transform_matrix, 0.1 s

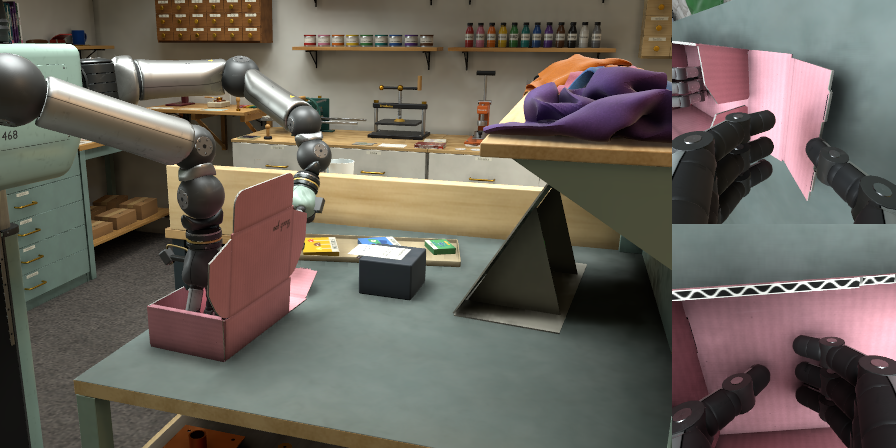R 571 -60 868, 1 2 -100, -2 100 2, 19, tips 0 -20 142, 23 16 145, 0 17 145, -23 16 145. L 569 217 922, 2 -64 -77, -1 77 -64, 26, tips 0 27 147, 23 -16 147, 0 -16 146, -23 -16 147. Base. Camera 1222 -974 1352, -40 88 -26, 91 41 0
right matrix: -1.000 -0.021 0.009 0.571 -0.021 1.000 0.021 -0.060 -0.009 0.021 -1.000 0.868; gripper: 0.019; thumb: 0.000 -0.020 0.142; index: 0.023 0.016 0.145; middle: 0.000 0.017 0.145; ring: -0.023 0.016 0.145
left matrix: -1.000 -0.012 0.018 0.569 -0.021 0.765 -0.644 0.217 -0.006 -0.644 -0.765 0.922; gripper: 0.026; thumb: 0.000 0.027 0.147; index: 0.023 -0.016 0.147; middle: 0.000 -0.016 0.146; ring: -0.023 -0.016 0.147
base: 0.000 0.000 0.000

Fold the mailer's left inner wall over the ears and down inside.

right matrix: -1.000 -0.024 0.003 0.570 -0.024 0.999 0.039 -0.058 -0.004 0.039 -0.999 0.854; thumb: 0.000 -0.018 0.143; index: 0.023 0.018 0.146; middle: 0.000 0.019 0.146; ring: -0.023 0.017 0.145
left matrix: -1.000 -0.007 0.009 0.570 -0.011 0.751 -0.660 0.194 -0.002 -0.661 -0.751 0.937; gripper: 0.016; thumb: 0.000 0.014 0.143; index: 0.023 -0.021 0.147; middle: 0.000 -0.021 0.146; ring: -0.023 -0.021 0.147
